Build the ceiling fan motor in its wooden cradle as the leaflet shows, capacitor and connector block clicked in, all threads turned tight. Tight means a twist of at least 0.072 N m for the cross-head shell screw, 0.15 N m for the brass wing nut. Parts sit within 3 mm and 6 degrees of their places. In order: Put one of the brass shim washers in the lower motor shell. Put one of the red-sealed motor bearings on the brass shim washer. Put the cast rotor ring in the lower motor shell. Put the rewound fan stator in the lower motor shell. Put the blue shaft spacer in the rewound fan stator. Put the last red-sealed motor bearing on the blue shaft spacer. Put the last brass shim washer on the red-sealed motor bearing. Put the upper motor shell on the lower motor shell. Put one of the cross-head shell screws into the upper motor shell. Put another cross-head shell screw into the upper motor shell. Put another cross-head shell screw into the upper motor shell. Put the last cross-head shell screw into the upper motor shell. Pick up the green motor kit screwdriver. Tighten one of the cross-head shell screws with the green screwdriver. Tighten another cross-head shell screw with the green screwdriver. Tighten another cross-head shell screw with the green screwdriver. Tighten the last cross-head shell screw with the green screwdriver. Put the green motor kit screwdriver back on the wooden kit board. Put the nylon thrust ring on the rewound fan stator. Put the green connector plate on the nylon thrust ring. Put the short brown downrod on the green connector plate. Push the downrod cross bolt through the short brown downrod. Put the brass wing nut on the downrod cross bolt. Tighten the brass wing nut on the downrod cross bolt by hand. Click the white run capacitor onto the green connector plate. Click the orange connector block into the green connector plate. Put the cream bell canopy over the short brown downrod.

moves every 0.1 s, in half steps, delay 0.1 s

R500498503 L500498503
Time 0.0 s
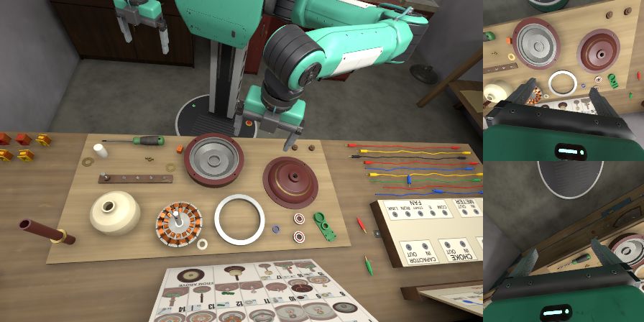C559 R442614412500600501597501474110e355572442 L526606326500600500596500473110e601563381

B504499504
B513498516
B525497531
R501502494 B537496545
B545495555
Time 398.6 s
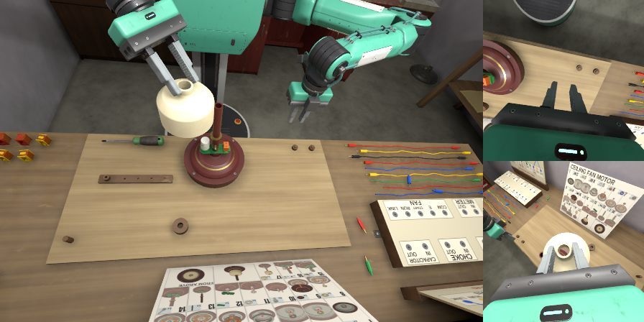C559 R490575335558571459442500419035e371535393 L561629366500600500599500510026e636578420

R573486559
R560510551
R536544531e533482491
R511574512
R500582503
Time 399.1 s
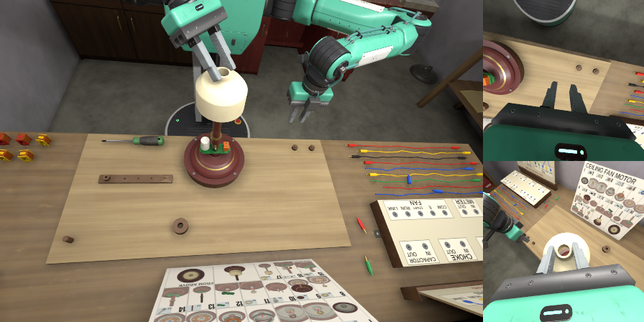C559 R503582345558571459442500419035e382528392 L561629366500600500599500510026e636578420

R497574502500500500500
R497550502
R498528504
R500510503
R498502501
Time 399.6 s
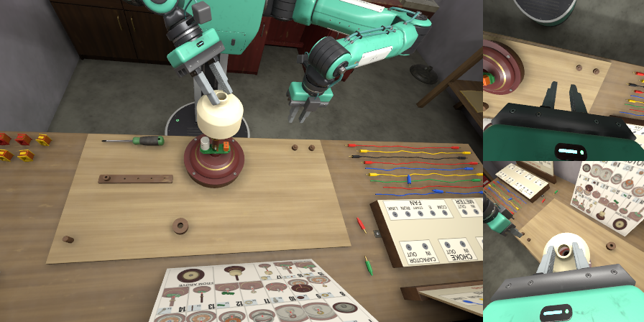C559 R503594345558571459442500419035e383531388 L561629366500600500599500510026e636578420

hold
hold
hold
hold
hold
R497498502
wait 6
R497502502
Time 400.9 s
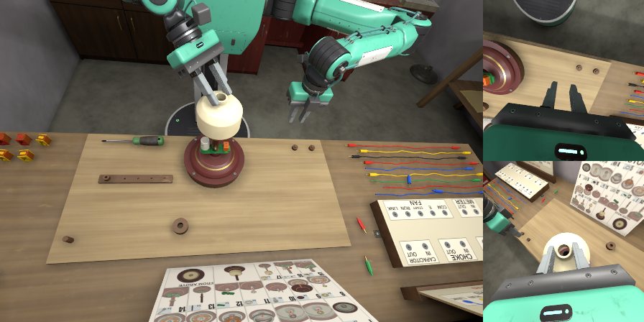C559 R502594345558571459442500419035e383531388 L561629366500600500599500510026e636578420

R495506503
R494508502e500500500
R494508502
R495508503
R497508502
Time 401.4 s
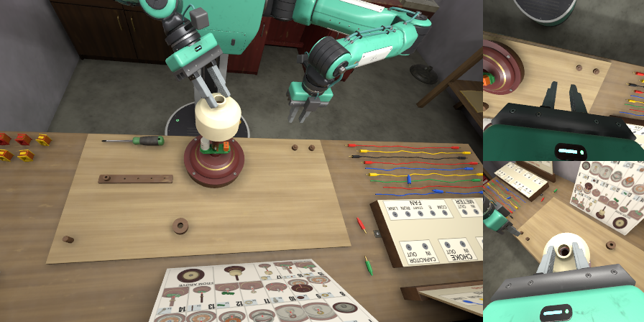C559 R502597345558571459442500419035e382531388 L561629366500600500599500510026e636578420

R498508501
R500508503
hold
hold
hold
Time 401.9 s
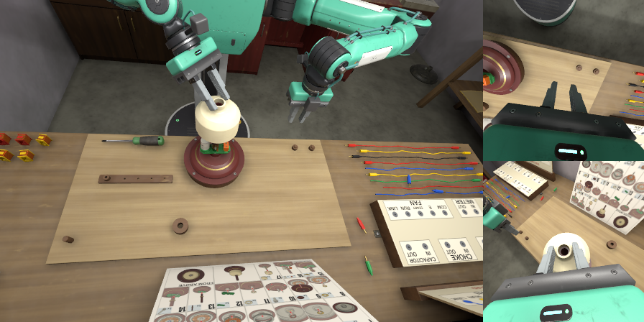C559 R502598345558571459442500419035e383532388 L561629366500600500599500510026e636578420

R498522501
R498548501
R498562501e510526473
R500566503e513532469
R500568503e509540467
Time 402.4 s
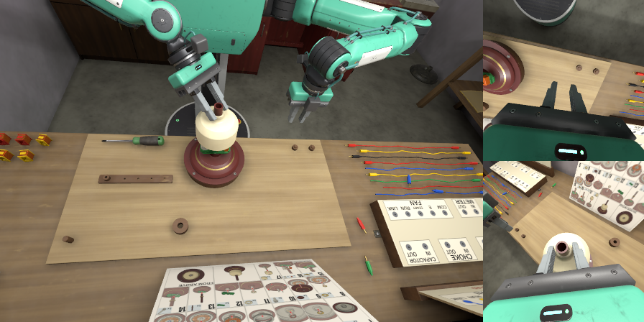C559 R502611345558571459442500419035e384537383 L561629366500600500599500510026e636578420

R500566503e507548465
R498556501e506544471
R498540501e505534479
R500526503e502524486
R500514503e503516490
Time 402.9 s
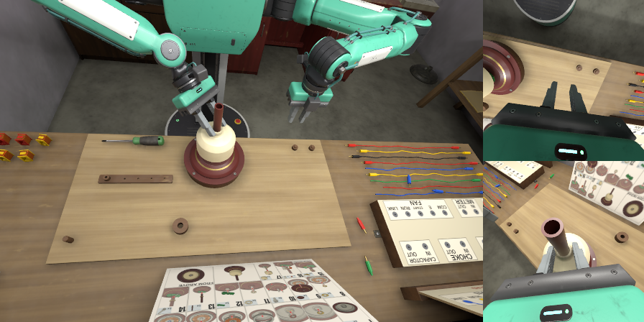C559 R502624344558571459442500419035e385547376 L561629366500600500599500510026e636578420

R500506503e504508495
R500502503500500500511e502504496
Re503502498
hold
hold
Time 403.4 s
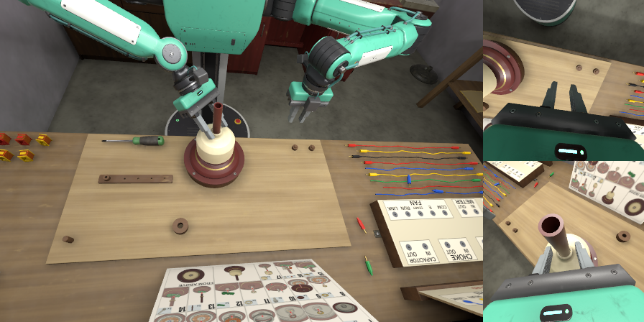C559 R502626345558571459442500419046e385548376 L561629366500600500599500510026e636578420

hold
hold
R477476516
R458450530e457466543
R440436537e442456563
R431432537e433458574
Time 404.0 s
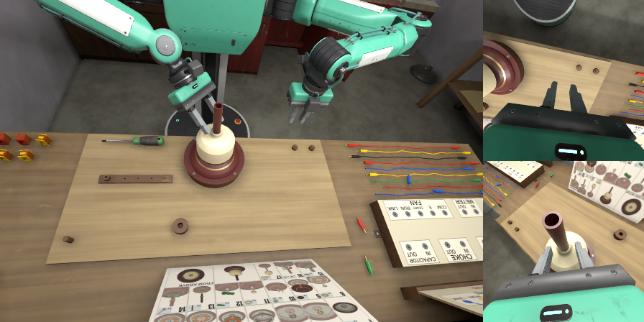C559 R496619348558571459442500419046e377542384 L561629366500600500599500510026e636578420

R424432534e423472581
R426436530500500500500e414508573
R431448527
R440462523500500500500
R462484515
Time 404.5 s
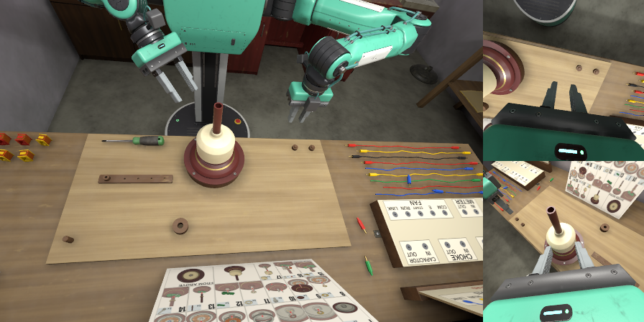C559 R477603356558570459442500419046e356543403 L561629366500600500599500510026e636578420

R480502509
R493508505
hold
hold
hold
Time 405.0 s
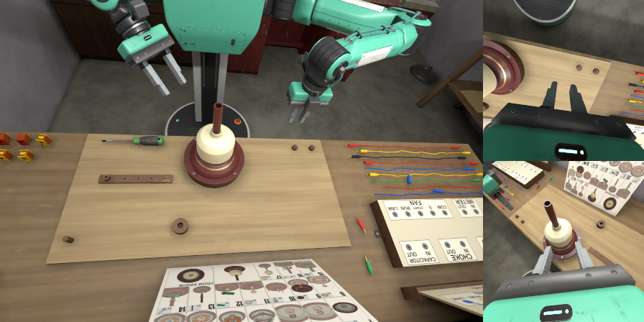C559 R473603357558570459442500419046e353545405 L561629366500600500599500510026e636578420

hold
hold
hold
hold
hold
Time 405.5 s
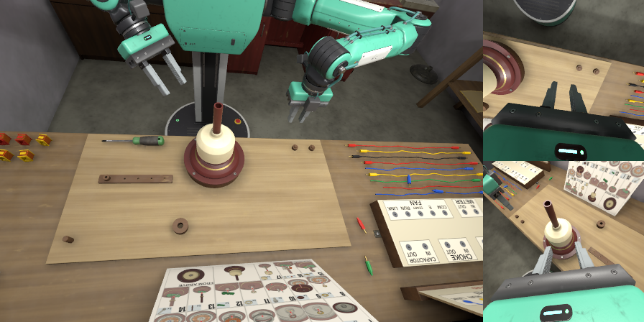C559 R473603357558570459442500419046e353545405 L561629366500600500599500510026e636578420

hold
hold
hold
hold
hold
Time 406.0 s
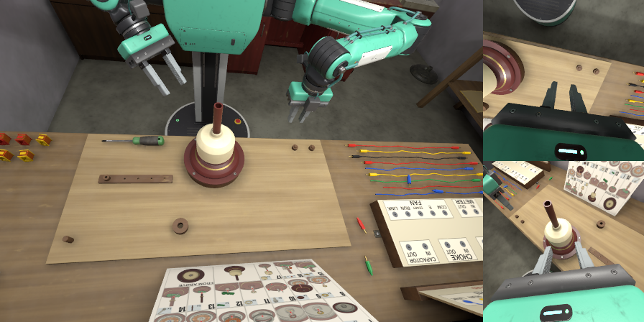C559 R473603357558570459442500419046e353545405 L561629366500600500599500510026e636578420

done
